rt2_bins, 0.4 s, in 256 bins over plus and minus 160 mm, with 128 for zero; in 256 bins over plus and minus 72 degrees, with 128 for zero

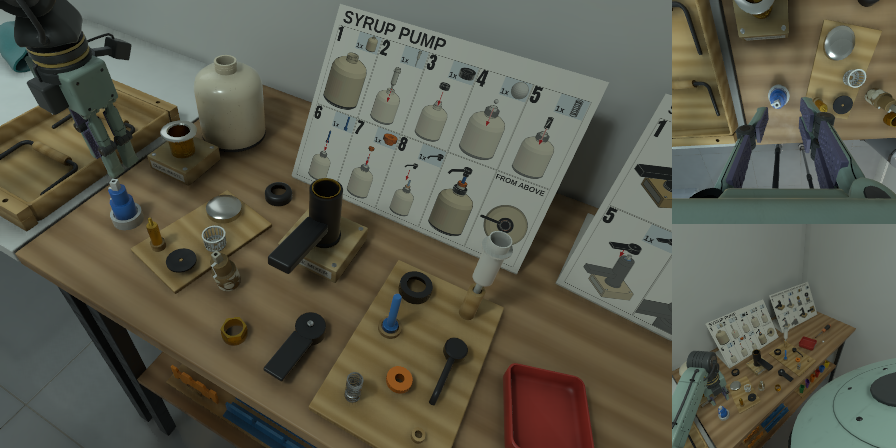R 620 141 146, 7 1 -100, 8 -100 0, 40. Camera 384 -428 589, 56 39 -73, 62 -78 5

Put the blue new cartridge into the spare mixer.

0 128 136 110 127 133 129 169
